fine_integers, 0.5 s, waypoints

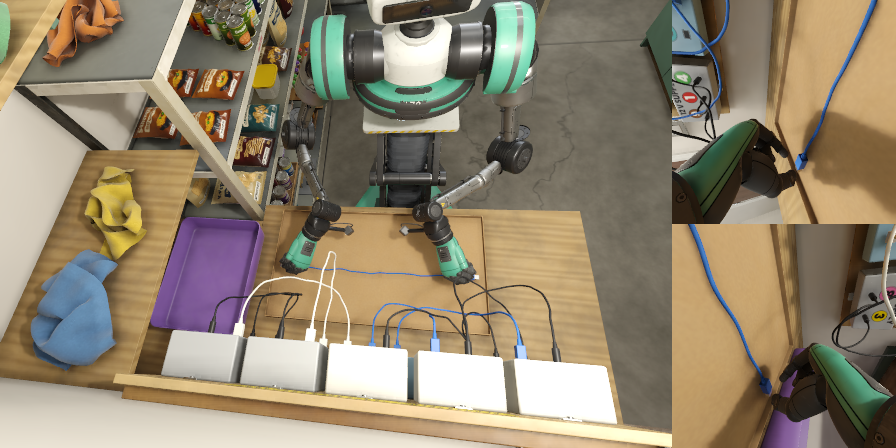R 461 -349 43, 0 -71 -71, 100 0 0, 10, tips 15 29 124, 15 64 126, 7 43 74, -10 40 66, -21 39 60. L 469 162 42, 4 70 -71, -100 6 0, 11, tips 15 -29 124, 15 -65 125, 6 -44 74, -9 -40 66, -22 -40 59. Base. Camera 770 -41 1034, -40 -16 -90, -9 99 -14
46116,-34884,4280,17608,17595,-7331,984,1499,2885,12431,1517,6426,12559,655,4312,7400,-998,4008,6576,-2139,3894,5958,46911,16159,4217,-17057,18095,6956,1053,1504,-2874,12433,1497,-6491,12520,647,-4362,7383,-946,-4016,6559,-2160,-3957,5938,0,0,0

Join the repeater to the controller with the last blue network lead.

46117,-34860,2055,17606,17593,-7333,961,1541,2935,12494,1506,6431,12561,568,4316,7342,-1003,4010,6584,-2108,3897,5966,47184,16439,1962,-17249,17848,6979,1142,1534,-2834,12424,1470,-6525,12504,635,-4388,7331,-958,-4021,6497,-2150,-3957,5947,-2,-1,-2
